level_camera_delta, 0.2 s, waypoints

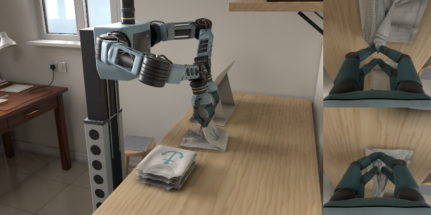R 180 527 1275, 20 98 -7, -93 22 28, 0, tips 19 -2 132, 19 7 133, -19 16 130, -19 -2 131. L 229 527 1455, 21 98 -7, -93 22 28, 1, tips 18 10 129, 19 -7 131, -19 -5 132, -19 5 132. Base. Camera 1483, -1 34 94, 100 2 0

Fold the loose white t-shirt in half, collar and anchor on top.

R485516506498500494500t500527481i500458467m500466479r500533473 L485516506498499494499t500478487i500535473m500536471r500463470
